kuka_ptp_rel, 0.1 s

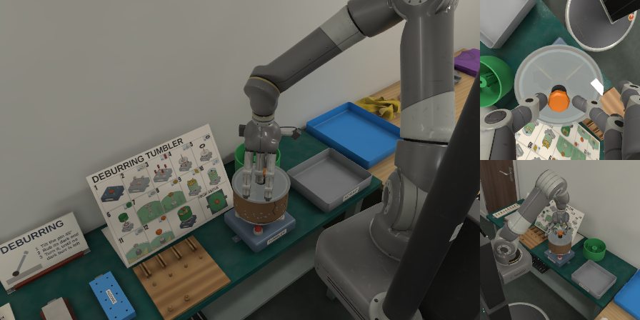R joints 39 32 59 123 -53 54 -111, 489 89 1045, 0 0 -100, -78 63 0, 39, tips 0 -32 176, 30 98 175, 0 30 178, -30 98 175. Torso joints 867. Base. Camera -245 574 1812, 67 -38 -64, -50 -87 -1

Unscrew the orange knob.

PTP_REL {A1 -1.46, A2 -1.29, A3 -2.15, A4 0.06, A5 2.45, A6 -1.01, A7 10.42}
GRIP(40.5)
SET_index({index_x 0.0, index_y 2.7, index_z -2.1})
SET_ring({ring_x 0.0, ring_y 2.9, ring_z -1.9})
